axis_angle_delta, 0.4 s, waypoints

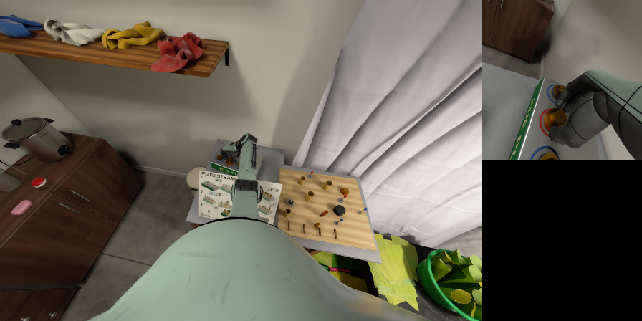R 756 40 891, 1 0 -100, 64 77 1, 40, tips 19 27 149, 30 86 150, 8 86 150, -13 48 79. Base. Camera 105 29 1747, 59 -6 -80, -7 -100 2

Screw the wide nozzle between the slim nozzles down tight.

position: -0.1 0.0 0.1; rotation: 0.20 0.84 -0.51 0.5; gripper: 3.5; thumb: 0.0 0.4 0.0; index: 0.0 -0.5 0.0; middle: 0.0 -0.3 0.0; ring: 0.0 0.0 0.0
